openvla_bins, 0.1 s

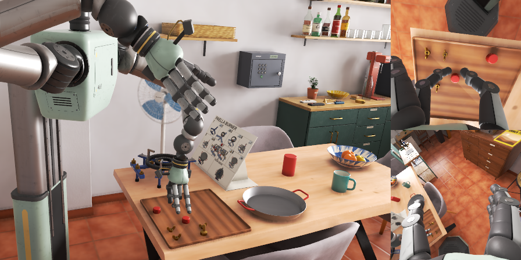R 23 -80 769, 76 62 20, -14 46 -87, 126, tips 0 -75 145, 23 74 147, 0 74 147, -23 74 147. L -89 277 1397, -19 96 20, -45 -27 85, 16, tips 0 18 145, 23 -101 131, 0 -16 146, -23 -100 131. Base. Camera 789, 6 -95 -29

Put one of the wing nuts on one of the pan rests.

128 128 128 128 128 128 255 128 128 128 128 128 128 128 128 128 128 128 128 130 140 125 129 121 128 33 128 128 128 128 128 128 128 128 128 128 128 128 128 128 128
